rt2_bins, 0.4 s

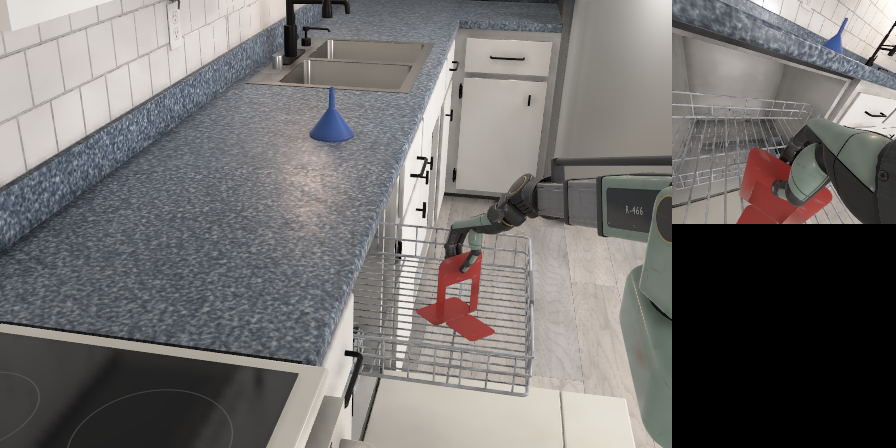R 404 -563 738, 20 17 -97, 78 -62 6, 15, tips 15 29 124, 21 61 126, 3 58 124, -12 56 121. Camera 349 937 1518, 19 -89 -42, -98 -22 0

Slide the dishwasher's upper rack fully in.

0 127 127 151 128 128 128 141 128 122 129 128 133 128 129 137 129 128 138 128
